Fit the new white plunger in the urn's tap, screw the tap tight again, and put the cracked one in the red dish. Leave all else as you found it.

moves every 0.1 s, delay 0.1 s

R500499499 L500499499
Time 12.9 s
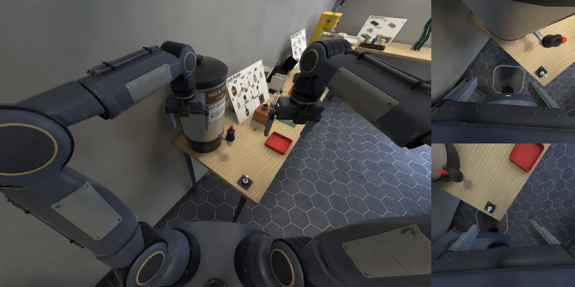C550 R555589333500600500600500493110e576536257 L475594346500600500600500493110e433536280

B500497503
B499490509
B498480518
R502500498 L502499498 B497470528
B497461536
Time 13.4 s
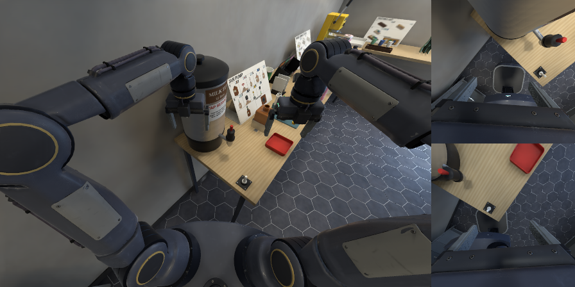C550 R555589332500600500600500493110e576536257 L475594346500600500600500493110e433536281

B497453544
B496446550
B496440557
B496438559
B496433563
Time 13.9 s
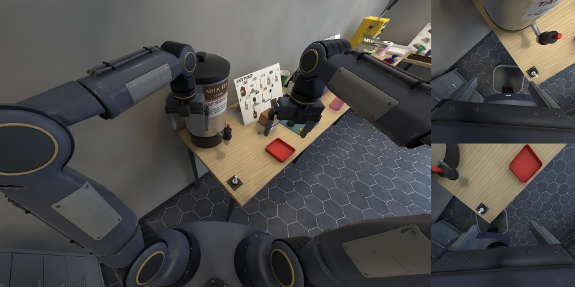C550 R555589333500600500600500493110e574536257 L475594346500600500600500493110e431536282

B496432563
B497435560
B497436559
B496439557
B496446550
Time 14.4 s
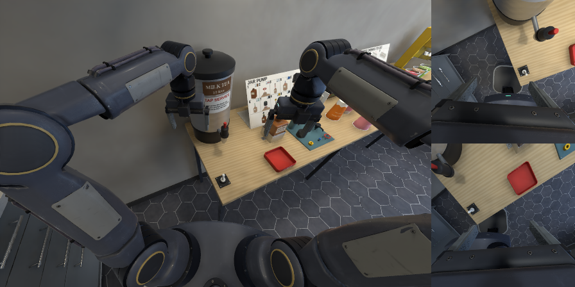C550 R555589333500600500600500493110e573536257 L475594347500600500600500493110e431536282

B497452545
B497461537
B497469529
B498477522
B499488512
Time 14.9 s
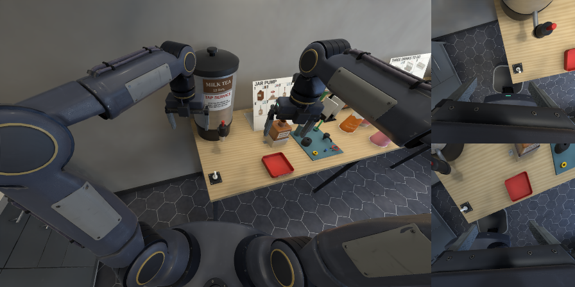C550 R555589333500600500600500494110e575536257 L474594346500600500600500493110e432536281

hold
hold
hold
hold
hold
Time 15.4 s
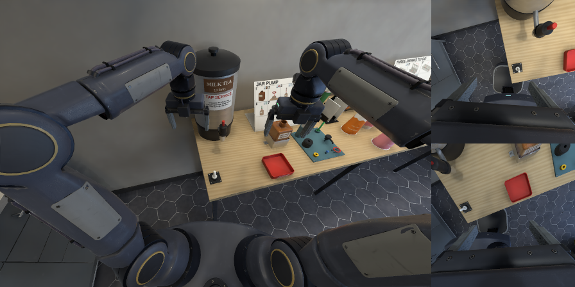C550 R555589333500600500600500494110e577536257 L475594346500600500600500493110e434536280

hold
hold
R505508508500500500460 L507503505500504500460
R511518518500500500460 L516507512500509500460
R517527527500500500460 L524512520500514500460
R520532532500500500460 L528513523500517500460
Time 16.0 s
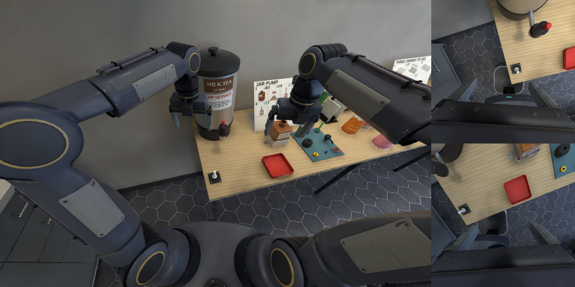C550 R558593337500600500600500493108e577536261 L478595349500600500599500487105e436536284

R520534534500500500460 L530514524500518500467
R520532533501500500460 L530514525501518500500
R516526526501500499467 L529514524501517500500
R511518517 L529513523500517499500
R505509509 L529513524500518499500
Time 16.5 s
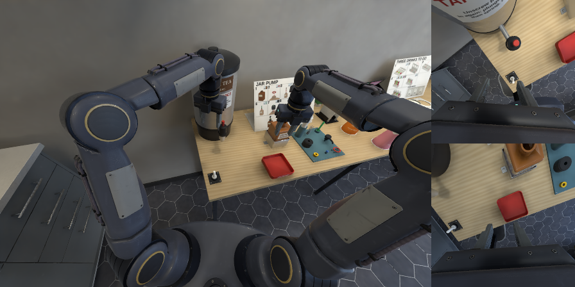C550 R568611354500600499600500493036e577541277 L495603363499600500589500455057e449543299

L528513523501517500500
L523511518501513500500
L517508513501514500500
L508504507500529499500
L501500501500545499500
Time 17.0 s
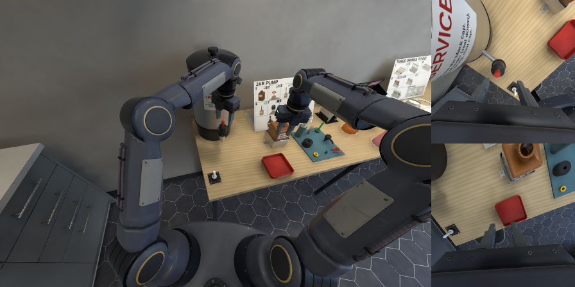C550 R570613356500600500600500493032e577542279 L508610374499600500571500430057e461554312

L498499499501552500500
L499499499501555500500
L499499499500554500500
L499499499500552500500
L499499499500532500500
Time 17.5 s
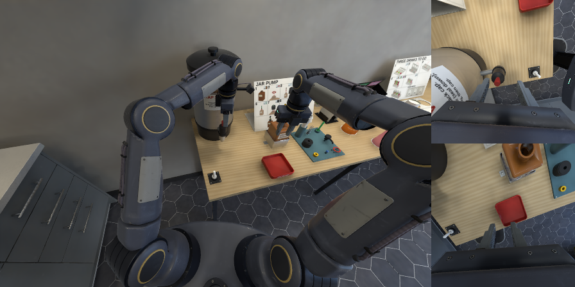C550 R569613356500600500600500493032e577542279 L509610375500600500484500401057e459556315

L499500499500510500500
hold
hold
L500499498
hold
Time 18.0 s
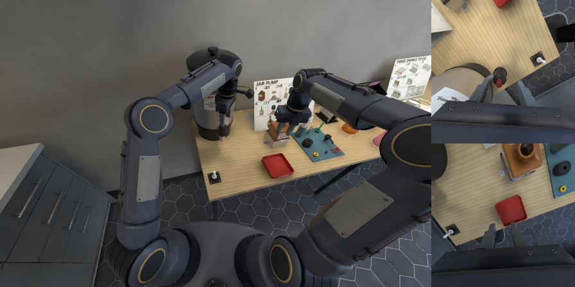C550 R569613356500600500600500493032e577542279 L509610375500600500457500410057e458557315

R499498498
hold
hold
hold
R499499499 L495510505
L492522511
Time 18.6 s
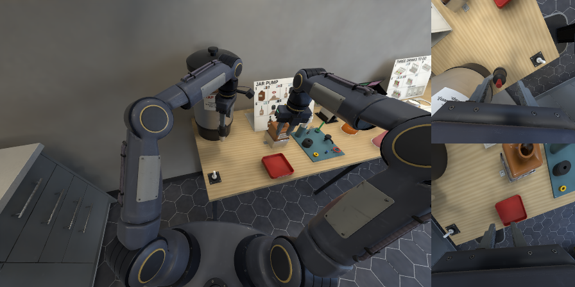C550 R569613356500600500600500493032e577542279 L509610375500600500457500410057e458557315

L493531508
L497534503
L498532499
L499527499
L499514499
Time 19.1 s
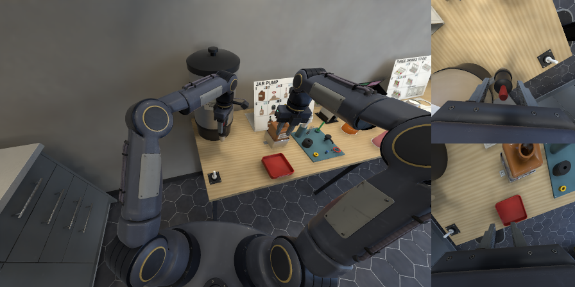C550 R569613356500600500600500493032e577542279 L507626378500600500457500410057e456560319

hold
L499499499
L500499499500500500460
L500499499500500500460
L499499499500500500460
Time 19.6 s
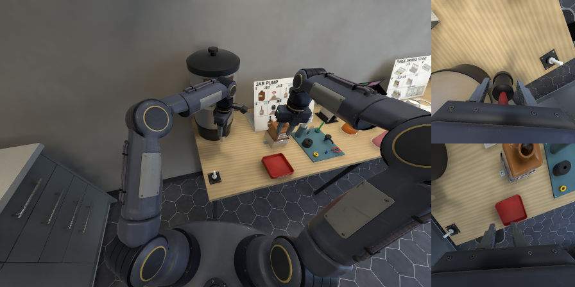C550 R569613356500600500600500493032e577542279 L507630378500600500457500410057e456561320

L499499499500500500460
L499499499500500500460
hold
L499499499500496500500
L499499499500477500500
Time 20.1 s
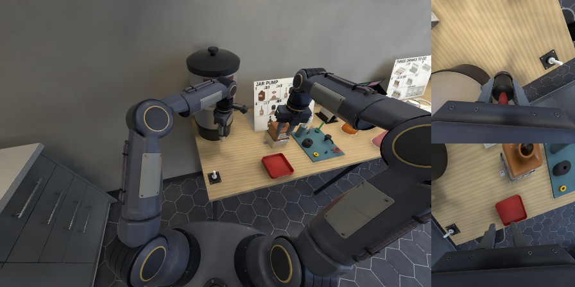C550 R569613356500600500600500493032e577542279 L507630378500600500457500410036e456561320

L499499499500457500500
L499499499500447500500
L499499499501445500500
L499499499501447500500
L499499499500447500500
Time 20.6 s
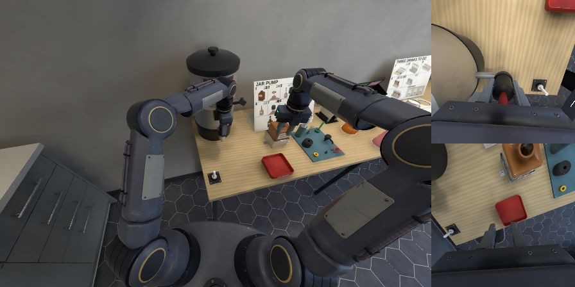C550 R569613356500600500600500493032e577542279 L507630378500600500530500405036e459559317

L499499499500447500500
L499499498501447500500
L499499498500447500500
L499499498500446500500
L500499498500446500500
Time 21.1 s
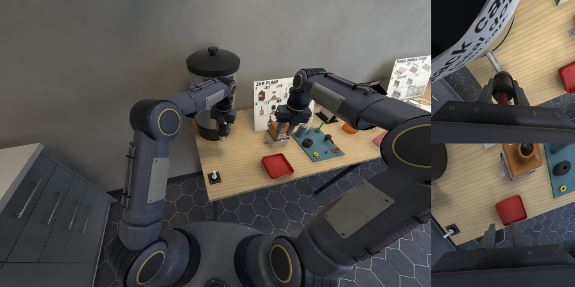C550 R569613356500600500600500493032e577542279 L507630378500600500597500476036e463556314

L500499498500446500500
L500499498500446500500
L500499498500446500500
L500499498500446500500e509500497
L500499498500446500500
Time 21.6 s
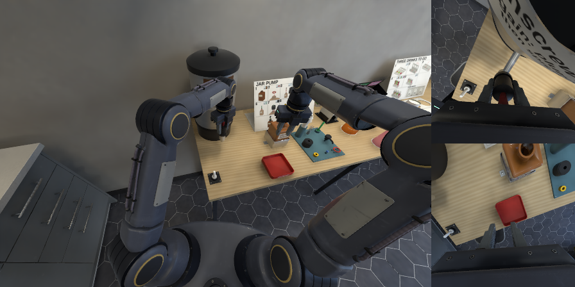C550 R569613356500600500600500493032e577542279 L507630378500600500571500570036e469555310

L500499498500447500500
L500499498500447500500
L500499499500447500500
L500499499500450500500
L500499499500470500500
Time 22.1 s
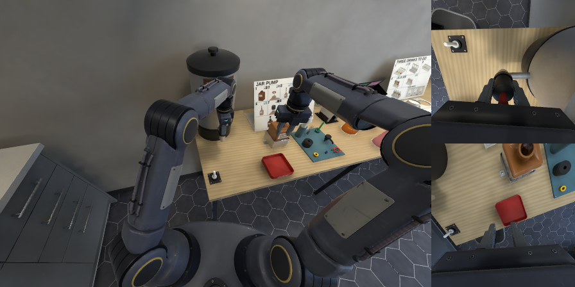C550 R569613356500600500600500493032e577542279 L507629378500600500477500597036e475555308

L500499499500489500500
hold
hold
L500499499500501500511
hold
hold
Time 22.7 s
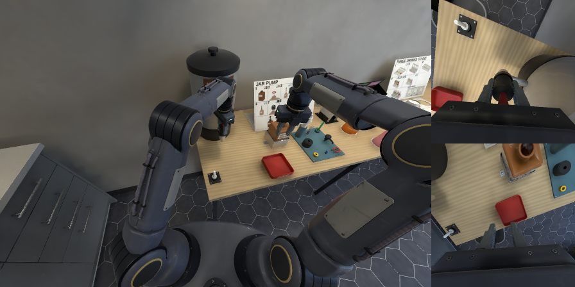C550 R569613356500600500600500493032e577542279 L507629378500600500451500587036e476555307

hold
L499500499500504500500
L499500499500523500500
L499499499500544500500
L498499500500554500500
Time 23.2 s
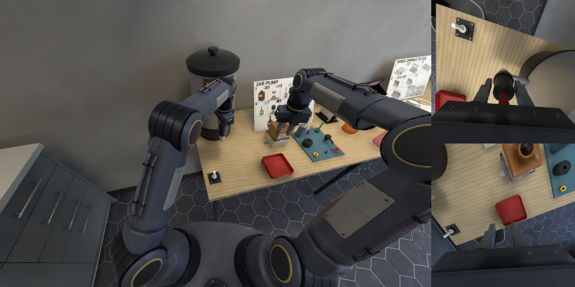C550 R569613356500600500600500493032e577542279 L507630378500600500465500594047e476555307

L498499500500554500500
L499499500500555500500
L499499499500555500500
L499499499500555500500
L499499499500555500500
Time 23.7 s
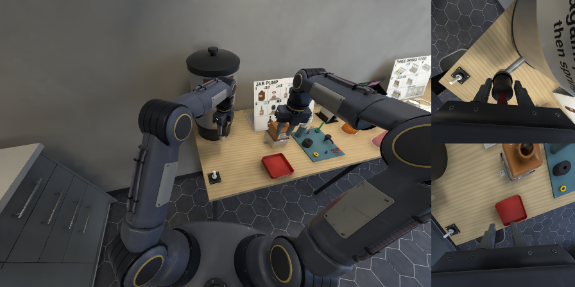C550 R569613356500600500600500493032e577542279 L507629378500600500563500578047e469555311

L499499499500553500500
L500499499500555500500
L500500499500555500500
L499500499500554500500
L499499498500555500500
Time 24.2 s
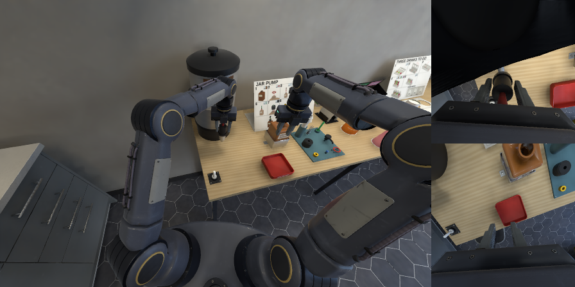C550 R569613356500600500600500493032e577542279 L507629378500600500599500485047e464557314

L499499498500555500500
L499499499500555500500
L499500499500554500500
L499500499500554500500
L500499498500552500500
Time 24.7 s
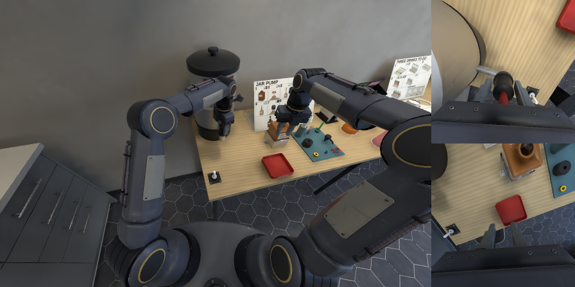C550 R569613356500600500600500493032e577542279 L507629378500600500537500407047e459559317

L499499499500532500500
L499500499500510500500
hold
L500499498501500500460
L499499499501500500460
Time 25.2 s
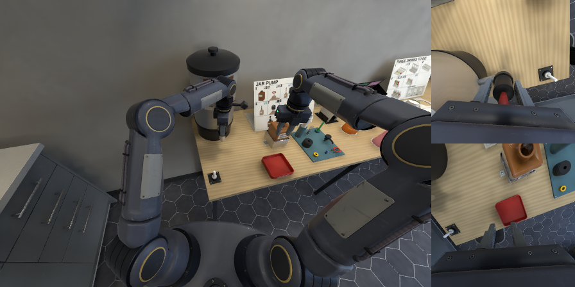C550 R569613356500600500600500493032e577542279 L507629378500600500488500401047e457560319

L499499499500500500460
L499499499500499500460
L500499499500499500490
L500499499500500500490
L500499499500496500490
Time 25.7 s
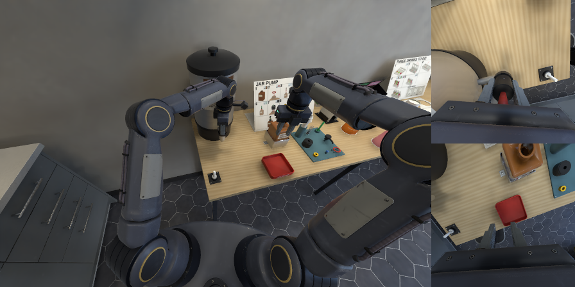C550 R569613356500600500600500493032e577542279 L507629378500600500488500401036e457560318

L500499499500477500500
L500499499500456500500
L500499499500447500500
L499499499500446500500
L499499499500446500500
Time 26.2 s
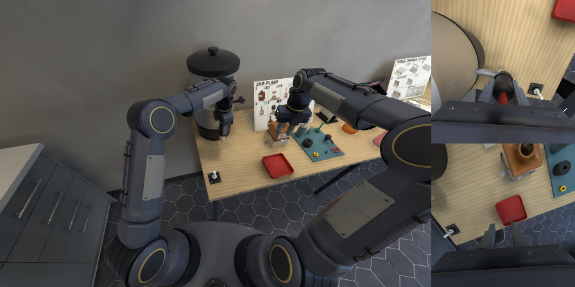C550 R569613356500600500600500493032e577542279 L507629378500600500543500409036e460558317

L499499499500446500500
L499499500500446500500
L499499500500445500500
L499499500500445500500
L499499500500445500500e507499497
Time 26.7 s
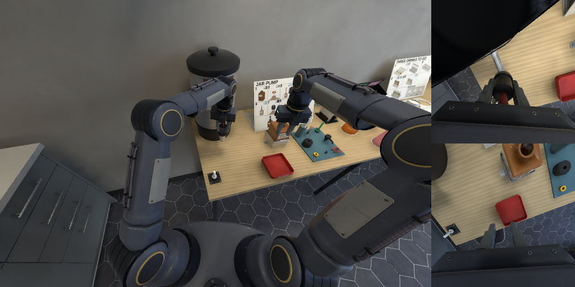C550 R569613356500600500600500493032e577542279 L507629378500600500600500491036e465556314

L499499499500445500500
L499499499501445500500
L499499499500445500500
L499499499500445500500
L499499499500446500500
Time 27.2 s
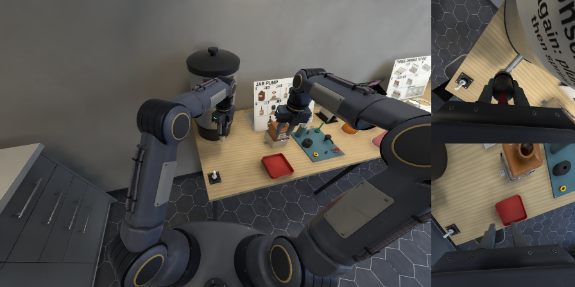C550 R569613356500600500600500493032e577542279 L507629378500600500557500582036e469555311

L499499499500446500500
L499499499500446500500
L499499499500449500511
L499499499500467500500
hold
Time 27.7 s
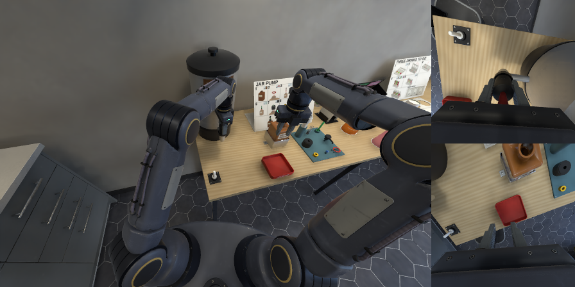C550 R569613356500600500600500493032e577542279 L507629378500600500460500592036e475555308

L499499499500499500500
hold
L499500499
L499500499500504500500
L499499499500523500500
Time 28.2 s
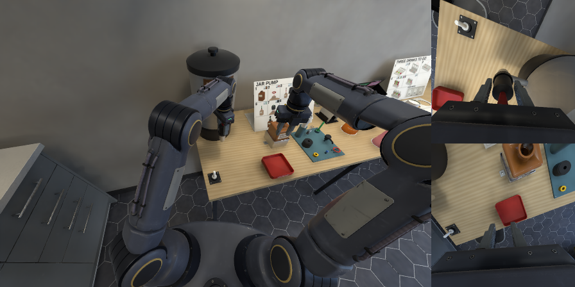C550 R569613356500600500600500493032e577542279 L507629378500600500452500588047e476555307

L499499499500544500500
L499499499500553500500
L499499499500555500500
L499499499500554500500
L499499499500555500500
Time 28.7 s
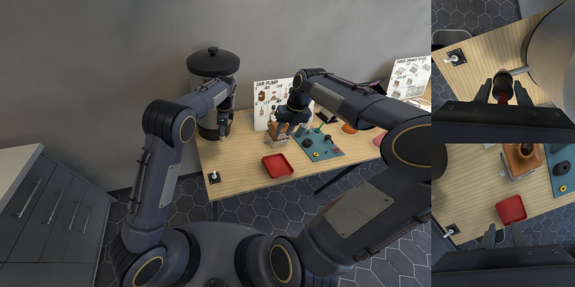C550 R569613356500600500600500493032e577542279 L507629378500600500525500597047e472555310

L499500500500555500500
L499500499500556500500
L499499499500555500500
L500499499500555499500
L500499499500555499500
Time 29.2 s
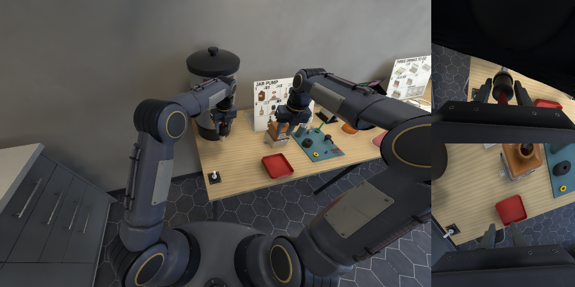C550 R569613356500600500600500493032e577542279 L507629378499600500596500527047e466556313

L499500499500555500500
L500499499500554500500
L500499499500554500500
L499499498500555500500
L499500498500555500500
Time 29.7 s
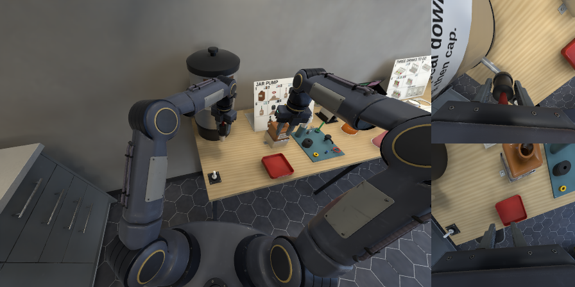C550 R569613356500600500600500493032e577542279 L507629378500600500571500430047e461558316

L499500499500556500500
L500500499500551500500
L499499499500531500500
L499499498500511500500
hold
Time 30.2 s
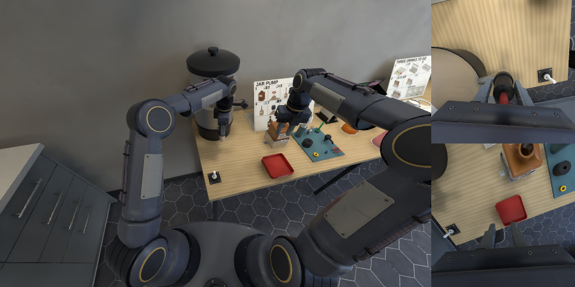C550 R569613356500600500600500493032e577542279 L507629378500600500490500401047e457560318

hold
hold
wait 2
L499499498
hold
hold
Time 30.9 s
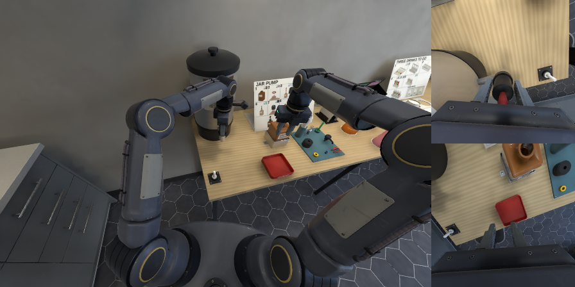C550 R569613356500600500600500493032e577542279 L507629378500600500488500401047e457560318

L499499499
hold
L499499499501500500460
L499499499501500500460
L499499499500500500460
L499499499500500500462
hold
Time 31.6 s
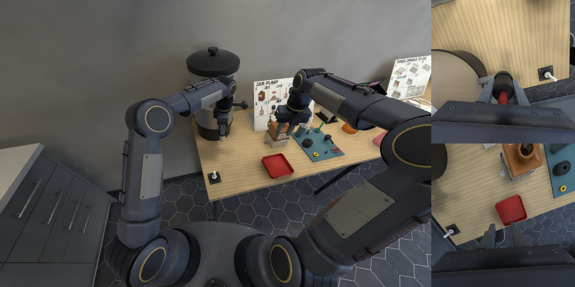C550 R569613356500600500600500493032e577542279 L507629378500600500488500401036e457559318

hold
L499499498500488500500
L499499498500465500500
L499499498500450500500
L499499498500446500500
L499499499500444500500
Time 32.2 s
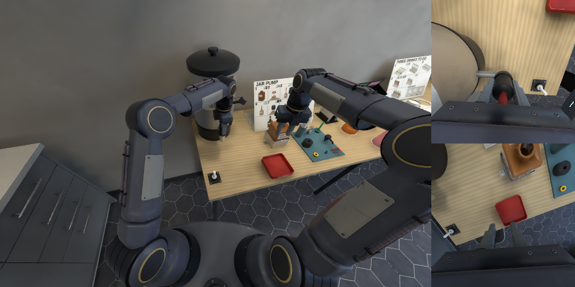C550 R569613356500600500600500493032e577542279 L507629378500600500531500405036e459558317

L499499499500445500500
L499499499500444500500
L499499499500446500500
L499499499500445500500e506499497
L499499499500445500500
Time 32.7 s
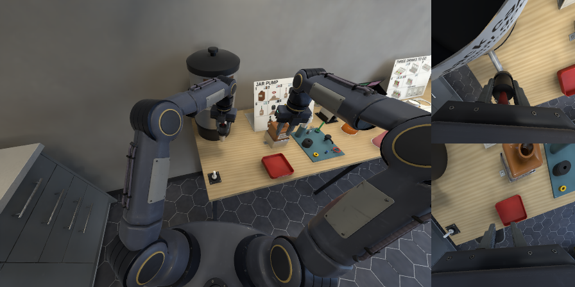C550 R569613356500600500600500493032e577542279 L507629378500600500598500481036e464556314

L498499499500446500500
L498499499500445500500
L498499499500445500500
L498499498500446500500
L498499498500445500500
